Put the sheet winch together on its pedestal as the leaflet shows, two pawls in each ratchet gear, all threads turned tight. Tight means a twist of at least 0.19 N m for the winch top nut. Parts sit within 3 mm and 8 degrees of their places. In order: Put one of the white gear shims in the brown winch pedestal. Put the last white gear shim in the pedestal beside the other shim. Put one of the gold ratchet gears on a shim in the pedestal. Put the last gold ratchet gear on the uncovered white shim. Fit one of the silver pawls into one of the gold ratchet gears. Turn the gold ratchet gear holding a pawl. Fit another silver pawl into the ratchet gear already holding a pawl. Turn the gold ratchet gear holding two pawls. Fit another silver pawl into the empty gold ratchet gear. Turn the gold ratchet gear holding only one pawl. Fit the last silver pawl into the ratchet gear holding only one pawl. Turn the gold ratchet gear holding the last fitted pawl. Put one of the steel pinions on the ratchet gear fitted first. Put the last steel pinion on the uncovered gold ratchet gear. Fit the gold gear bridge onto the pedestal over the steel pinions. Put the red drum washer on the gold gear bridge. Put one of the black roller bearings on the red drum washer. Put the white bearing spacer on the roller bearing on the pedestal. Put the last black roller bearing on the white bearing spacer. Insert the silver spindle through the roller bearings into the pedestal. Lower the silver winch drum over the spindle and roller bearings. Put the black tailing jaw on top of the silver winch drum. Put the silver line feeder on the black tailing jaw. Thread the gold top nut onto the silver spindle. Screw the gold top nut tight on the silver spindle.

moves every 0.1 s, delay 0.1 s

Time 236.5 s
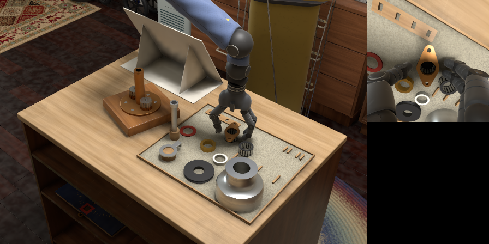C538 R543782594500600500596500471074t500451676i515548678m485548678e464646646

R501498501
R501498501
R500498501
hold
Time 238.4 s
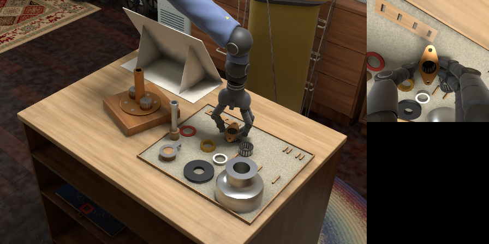C538 R543780594500600500596500471045t500467678i515534680m485534680e463645647

R500488501
R497478502500499500500e494485504
R489470506500496500500e487477509
R480466510500493500500e479474517
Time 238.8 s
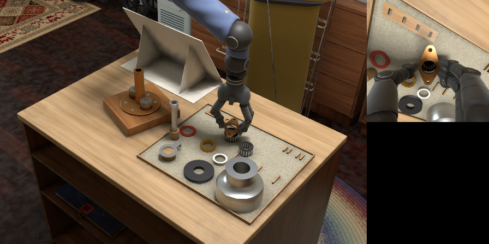C538 R540772595500600500597500474045t500467678i515534680m485534680e460639649

R469469516500491500500e474476524
R462473519500489500500e468478531
R458475520501488500500e469480533
R458475520501488500500e470481535
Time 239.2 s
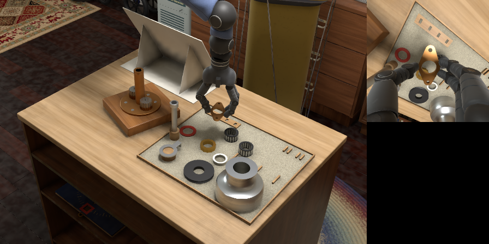C538 R524760602500600499599500489045t500467678i515534680m485534680e447629662

R459475520501487500500e469482538
R458475521501487501500e471483539
R458475520501488501500e473483540
R458475520501488500500e474486542
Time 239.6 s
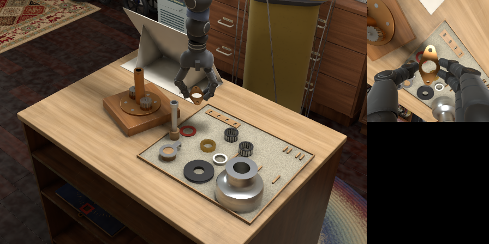C538 R506749611500600500600500508045t500467678i515534680m485534680e434622679

R458474520500488500500e475487544
R458475521500488501500e477488544
R458476521501487501500e479490544
R458475521501487501500e482492543
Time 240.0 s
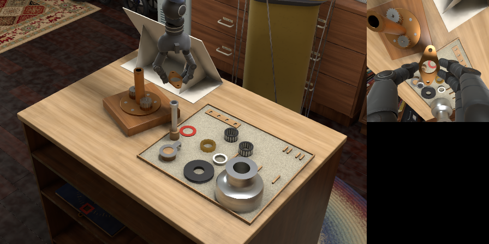C538 R487738620500600499596500527045t500467678i515534680m485534680e424617699

R458476520501488501500e483494543
R458478520501488501500e484497543
R459486520501488500500e486501541
R461496519501489500500e489505535
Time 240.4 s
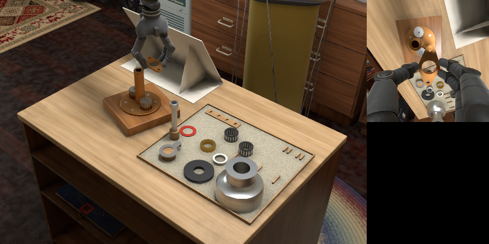C538 R469730628501600500590499544045t500467678i515534680m485534680e417616718

R470511515501491501500e492509524
R481521510500494501500e495510514
R492522505500497501500
R499515502
